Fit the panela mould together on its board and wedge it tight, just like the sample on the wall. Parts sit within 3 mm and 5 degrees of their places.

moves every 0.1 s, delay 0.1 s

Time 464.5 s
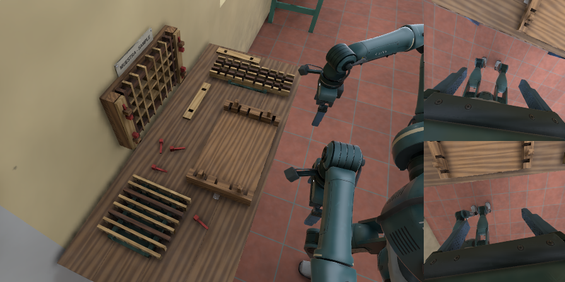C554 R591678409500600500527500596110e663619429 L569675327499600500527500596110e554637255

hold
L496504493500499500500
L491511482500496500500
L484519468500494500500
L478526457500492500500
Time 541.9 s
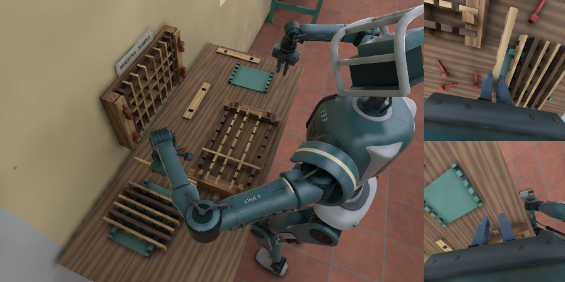C554 R583720506500600501580500440022e659668504 L467728380499600500459500409009e498667312

L550500545
L551500545
L551499546
L550500545
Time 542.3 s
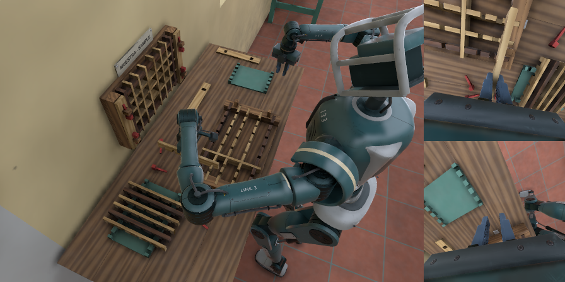C554 R583720506500600501580500440022e659668504 L487726399499600500460500409009e495667324

L550501545500499500500e498501549
L550500545e501500552
L550500545e505499555
L550500545e509502555
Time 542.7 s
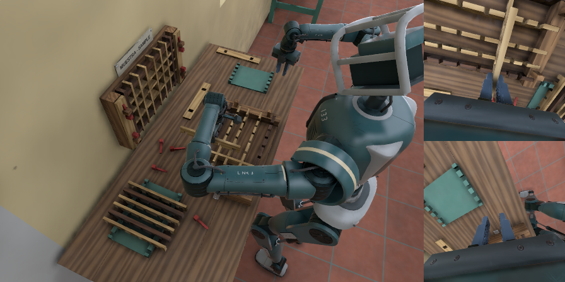C554 R583720506500600501580500440022e659667504 L508726417499600500460500408009e494668343

L550499545
L550499545
L550500545
L547503543500499500500
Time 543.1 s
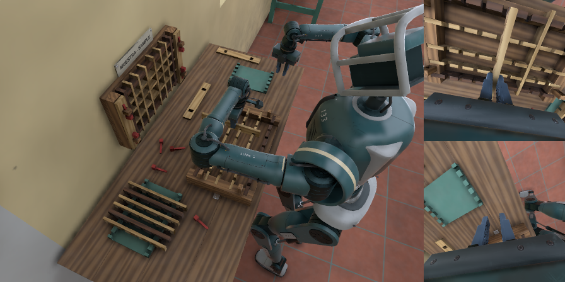C554 R583720506500600501580500440022e659668504 L529726436499600500460500408009e500669367

L539512535
L527522524
L514530513
L506530505
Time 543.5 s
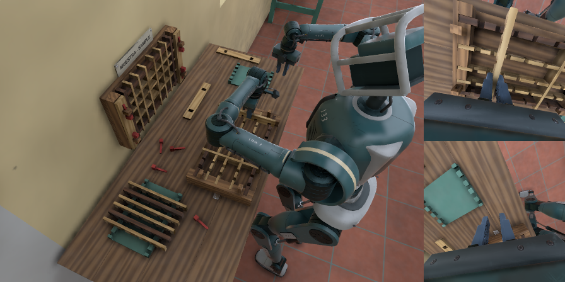C554 R583720506500600501580500440022e659668504 L545731450499600499461499408009e510672385

L501519501501500500500
L500507500
hold
hold
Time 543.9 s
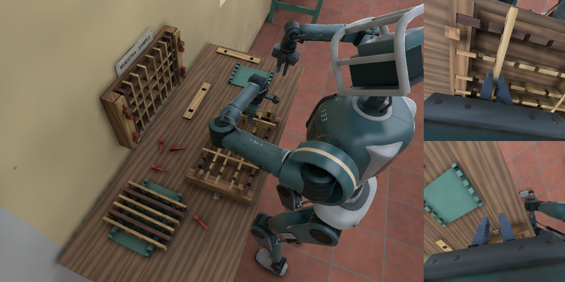C554 R583720506500600501580500440022e659668504 L547739452499600500461500408009e512676386

L500502500
L500505500
L500507500
L500509500
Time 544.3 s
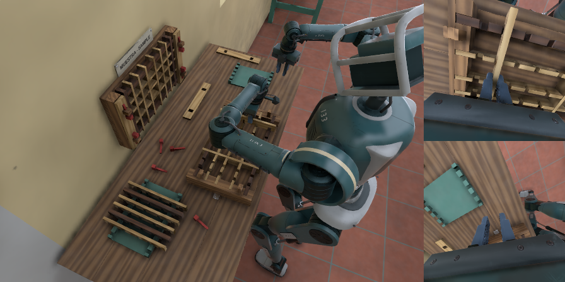C554 R583720506500600501580500440022e659668504 L547740452499600500461500408009e512677386

L500509500
L500509500
L500508500
L500507501
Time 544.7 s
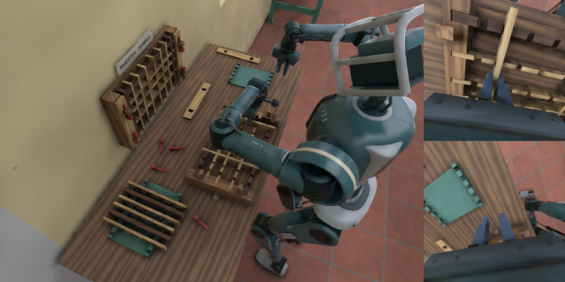C554 R583720506500600501580500440022e659668504 L547744452499600500461500408009e513679386

L500505500
L501504499
L500506499
L500508500
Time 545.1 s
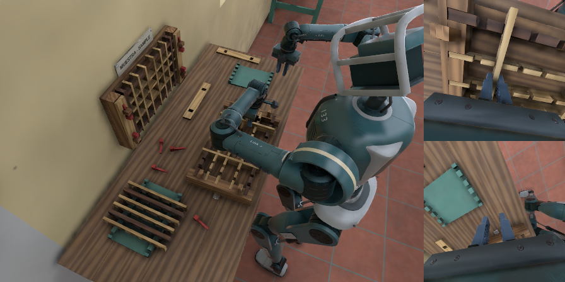C554 R583720506500600501580500440022e659668504 L547746452499600500461500408009e513680386

L500508500
L500508500
hold
hold
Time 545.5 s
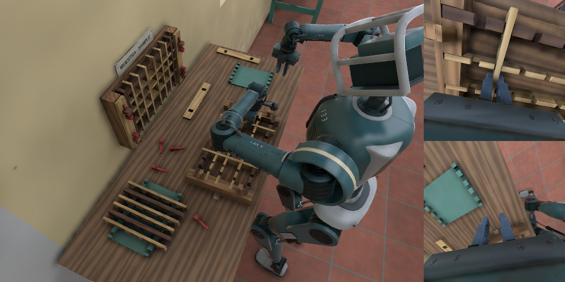C554 R583720506500600501580500440022e659668504 L547750452499600500461500408009e513681386

hold
L500501500500500500510
L500501500500500500509
hold
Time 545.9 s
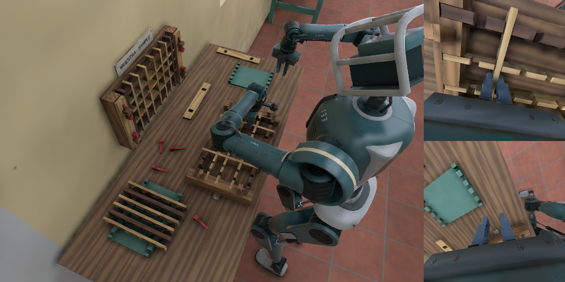C554 R583720506500600501580500440022e659668504 L547750452499600500461500408014e513682386

hold
hold
hold
L500484500
L497467498
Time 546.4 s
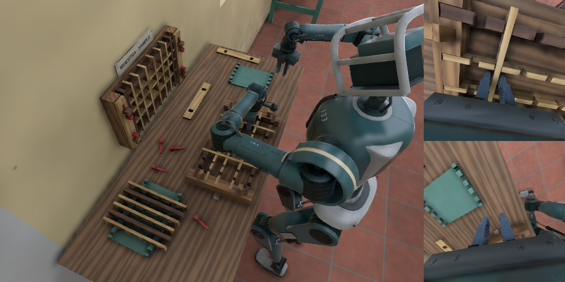C554 R583720506500600501580500440022e659668504 L547750452499600500461500408018e514682386

L486457487500500501500
L474460474500500501504
L461474461501500502500
L454489454501501503500
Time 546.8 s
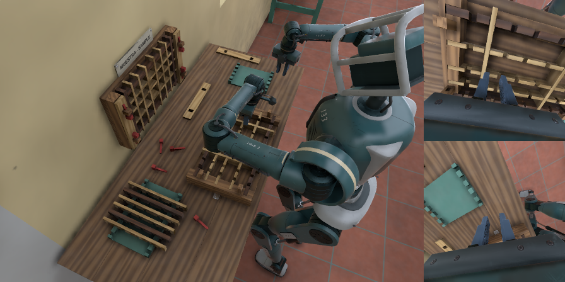C554 R583720506500600501580500440022e659668504 L540733445498600501461500408022e507674380

L451498451501501503500
L450500451500500502500
L450500451500500503500
L450499450501500503500e491491440
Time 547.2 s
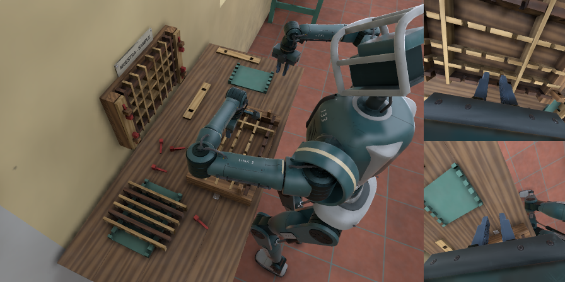C554 R583720506500600501580500440022e659668504 L519732425494600503461500408022e496670356

L450499450501500503500
L451499451501501503500
L451499451500501503500
L451499452501500503500
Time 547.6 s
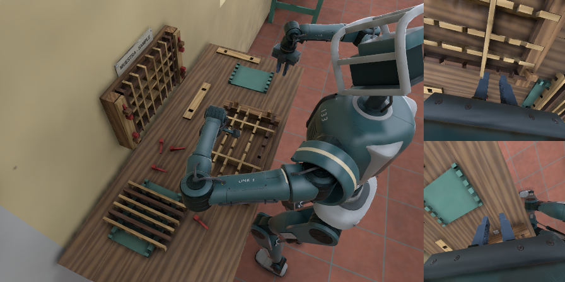C554 R583720506500600501580500440022e659667504 L499732404490599505460500408022e494668331

L450499451501500503500
L451499451501500503500
L451498451501500503500
L451498452501500503500
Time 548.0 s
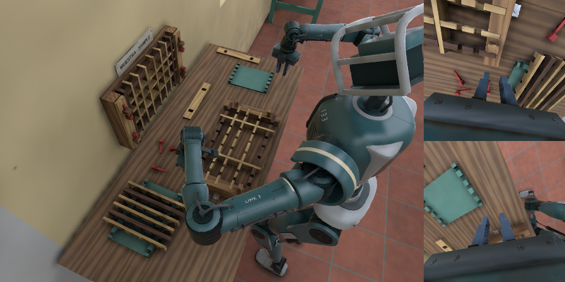C554 R583720506500600501580500440022e659667504 L478731384486599507460500408022e499667309

L451499451501500503500
L451499452501501503500
L450499451501501503500
L451499452501500503500
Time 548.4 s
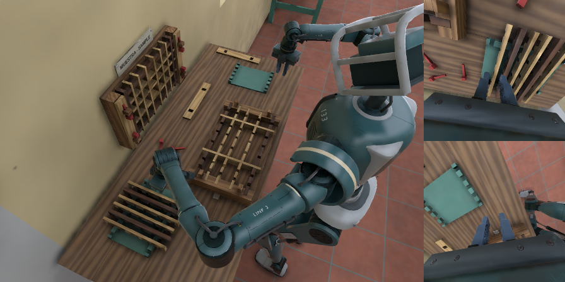C554 R583720506500600501580500440022e659667504 L457730364482598508459501409022e505666297

L451499451501500504500e505497491
L451499452501500504500e501496497
L452506456501500503500
L455517462501500503500
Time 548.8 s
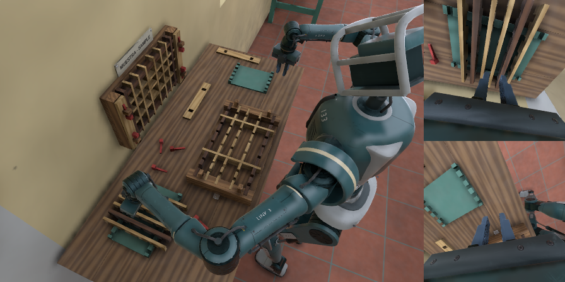C554 R583720506500600501580500440022e659668504 L437730344478597510459500409022e508665293

L467527477
L480530491
L491521499
L497509500
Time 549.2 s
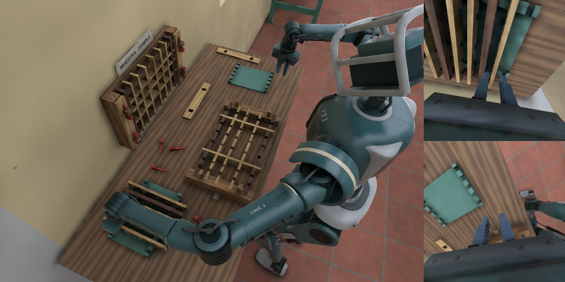C554 R583720506500600501580500440022e659668504 L424741335477597511459501409022e504668299

hold
hold
hold
L510504496
L520509492
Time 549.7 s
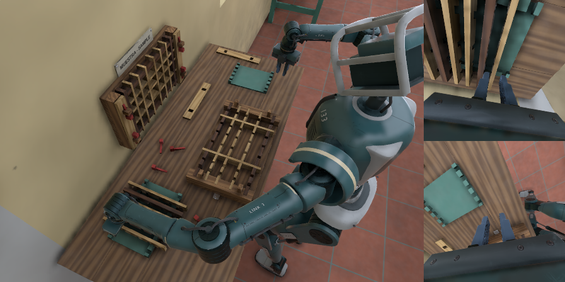C554 R583720506500600501580500440022e659668504 L424742336476597511459500409022e504669300

L522515490
L516518493
L507522498
L500521501
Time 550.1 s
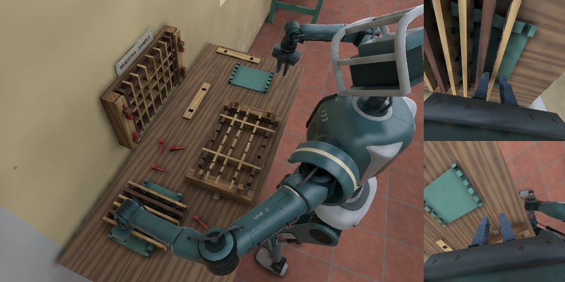C554 R583720506500600501580500440022e659668504 L432747332476596511459500409022e508669293

L498514502
hold
hold
L500500500500501500478
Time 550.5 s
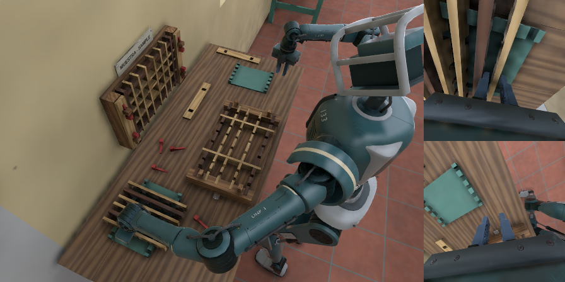C554 R583720506500600501580500440022e659668504 L431753333476597511459500409022e507671295

hold
L499500500500500500500
hold
hold
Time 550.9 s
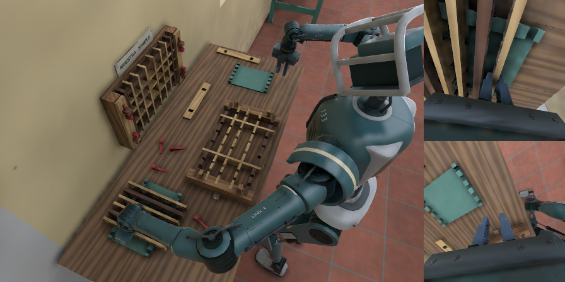C554 R583720506500600501580500440022e659668504 L431753333476597511458500409010e507671295

hold
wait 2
L500484500
L501467500
L503450502500503500500
